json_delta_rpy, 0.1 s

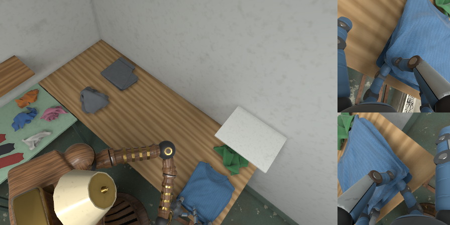R 606 -325 865, 67 28 -69, -69 -9 -71, 2, tips 0 -4 178, 123 0 175, -2 18 176, -124 0 174. L 522 -115 865, 67 28 -68, 69 9 72, 2, tips 0 5 177, 116 0 177, 4 -16 175, -116 0 177. Base. Camera 244 -260 2520, 28 41 -87, 88 -47 6

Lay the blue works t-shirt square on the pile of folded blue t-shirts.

{"right": {"position": {"x": -0.6, "y": -0.3, "z": -0.9}, "grip": 0.00}, "left": {"grip": 0.00}}
